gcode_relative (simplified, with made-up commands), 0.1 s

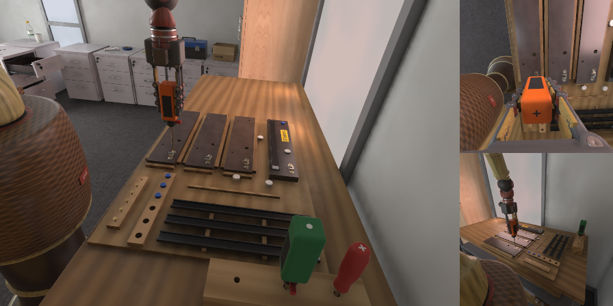R 455 71 193, 0 -1 -100, 96 -28 1, 41. Base. Camera 494 -615 487, 18 81 -55, 98 -17 6

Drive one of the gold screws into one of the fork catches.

G91 G1 X0.0 Y0.0 Z0.0 A0.0 B0.0 C0.0 S20.4
